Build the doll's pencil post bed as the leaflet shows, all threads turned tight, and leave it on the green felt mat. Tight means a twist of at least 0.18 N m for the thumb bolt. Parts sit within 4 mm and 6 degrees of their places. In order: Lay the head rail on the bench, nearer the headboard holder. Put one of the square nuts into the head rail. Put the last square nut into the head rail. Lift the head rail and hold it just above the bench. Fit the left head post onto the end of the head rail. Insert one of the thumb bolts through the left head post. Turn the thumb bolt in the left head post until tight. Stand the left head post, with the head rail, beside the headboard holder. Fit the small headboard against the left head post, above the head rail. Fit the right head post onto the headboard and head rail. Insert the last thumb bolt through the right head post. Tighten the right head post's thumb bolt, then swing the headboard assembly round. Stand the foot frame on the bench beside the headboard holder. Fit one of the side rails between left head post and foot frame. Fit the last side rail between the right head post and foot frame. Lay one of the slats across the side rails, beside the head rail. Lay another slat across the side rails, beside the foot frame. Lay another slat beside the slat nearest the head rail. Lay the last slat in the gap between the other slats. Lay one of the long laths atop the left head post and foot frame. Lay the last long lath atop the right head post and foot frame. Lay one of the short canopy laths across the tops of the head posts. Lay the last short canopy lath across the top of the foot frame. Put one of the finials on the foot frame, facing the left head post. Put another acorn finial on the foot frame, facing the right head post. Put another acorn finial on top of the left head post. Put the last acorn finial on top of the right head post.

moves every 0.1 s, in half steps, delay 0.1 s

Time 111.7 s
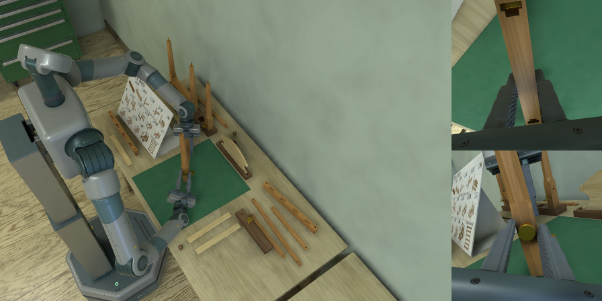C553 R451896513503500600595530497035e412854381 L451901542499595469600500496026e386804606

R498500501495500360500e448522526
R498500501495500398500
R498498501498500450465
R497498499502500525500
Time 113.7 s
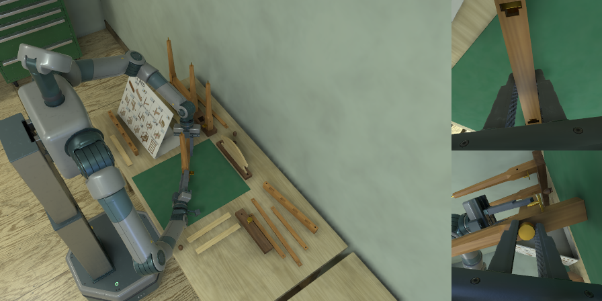C553 R451896512504500600454589502025e430846380 L451901542499595469600500496026e386804606

hold
L498498501499500498522
hold
hold
hold
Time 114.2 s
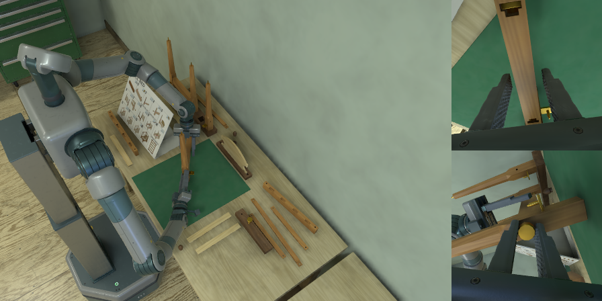C553 R451896513504500600453588502025e430846379 L452901542499595469600500496048e386804606

L497492499
L497478499
L497450499500502500500
L499416496500504500500
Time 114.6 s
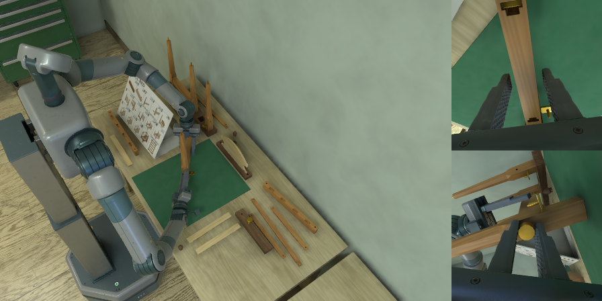C553 R451896513504500600454589502025e430846379 L452900542499595469600499496048e386804606

L500388487499512503500
L504368475499524503500
L507360466497534503500
L509356457497542503500
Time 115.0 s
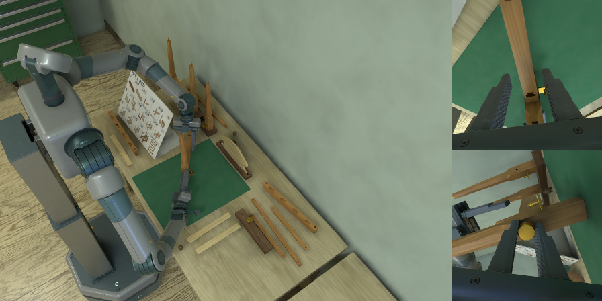C553 R451896513504500600454589502025e430846379 L452885541497595469600500491048e388795609

L510360454497546503500
L510366454498548505500
L510378456498550505500
L509392459496552506500
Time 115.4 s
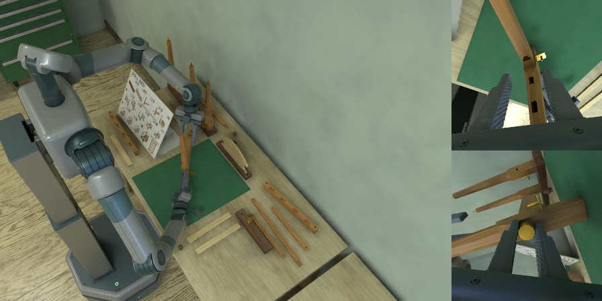C553 R451896513504500600453588502025e430846380 L454862534488595469594501467048e396783605

L508406461495552504500
L507422464495552504500
L507434466497550503500
L506446468497550503500
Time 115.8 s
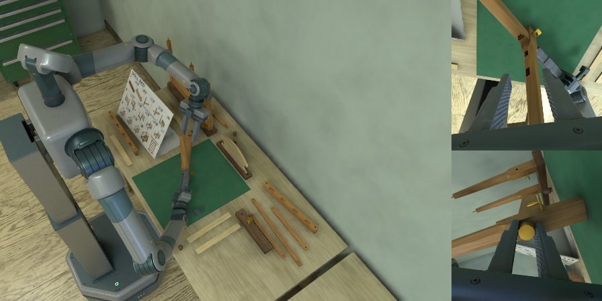C553 R451896513504500600453588502025e430846380 L456846527477593472581502441048e404775597

L507452472497550503500
L508458474498552505500
L507462477498552505500
L507464478497552503500
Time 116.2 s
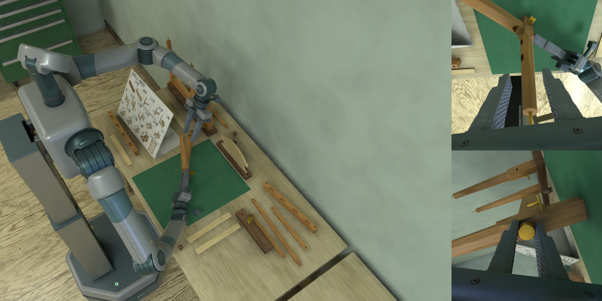C553 R451896513504500600453588502025e430846379 L458838523468592479561502421048e411771588

L506466481497550503500
L507468483497550503500
L506470485497552503500e529464437
L506470487497552503500e527452436
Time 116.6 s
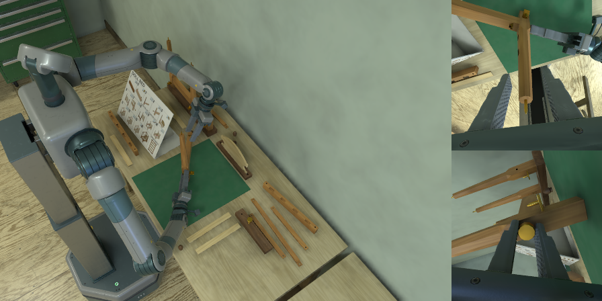C553 R451896513504500600453588502025e430846379 L460833519461591487535502406048e417768578

L505472490499548503500e522458442
L506476492499540503500e518470447
L502484495499532503500
L501488497498524501500
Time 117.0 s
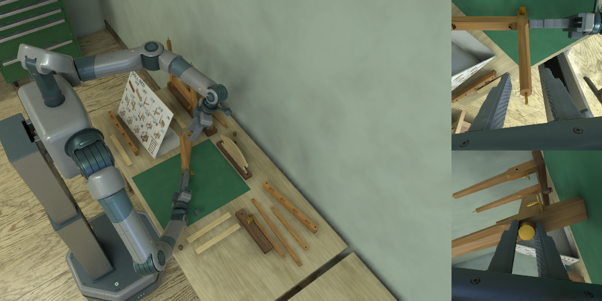C553 R451896512504500600453588502025e430846380 L461829517457590497508501400048e421761568

L499490498498516501500
hold
L497496499500504500500
hold
